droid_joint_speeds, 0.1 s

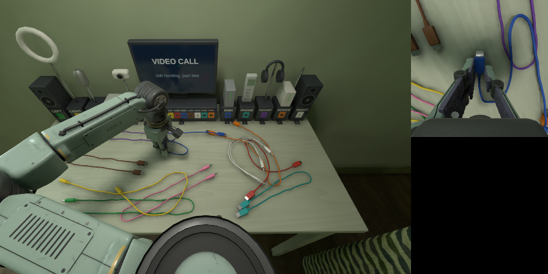R joints -79 95 91 118 -91 -87 -106, 635 161 30, 2 5 -100, 92 -38 0, 16. Torso joints 607. Base. Head 0 50. Camera 234 0 572, 65 0 -76, 0 -100 0

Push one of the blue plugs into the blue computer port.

[0.16, 0.11, -0.31, -0.18, -0.24, -0.22, 1.11, 0.92, 0.000, 0.000, 0.000, 0.00, 0.00, 0.00]
